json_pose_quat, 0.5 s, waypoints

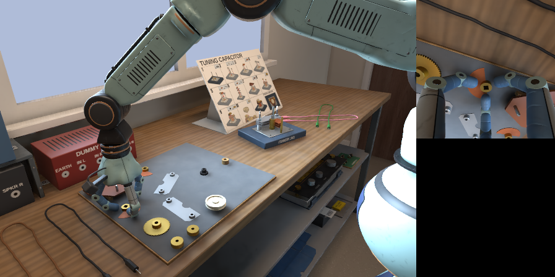R 478 380 809, 0 -1 -100, 99 -15 0, 32, tips 0 -24 132, 21 12 133, -20 12 132. Base. Camera -57 641 1234, 64 -65 -40, -72 -69 -3
{"arm": {"position": [0.478, 0.380, 0.809], "rotation": [0.002, 0.760, 0.650, -0.002], "gripper": 0.032, "thumb": [0.000, -0.024, 0.132], "index": [0.021, 0.012, 0.133], "middle": [-0.020, 0.012, 0.132]}, "base": [0.000, 0.000, 0.000]}

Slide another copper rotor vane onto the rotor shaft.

{"arm": {"position": [0.479, 0.381, 0.807], "rotation": [0.000, 0.760, 0.650, -0.002], "gripper": 0.018, "thumb": [0.000, -0.017, 0.132], "index": [0.013, 0.008, 0.132], "middle": [-0.014, 0.008, 0.132]}}
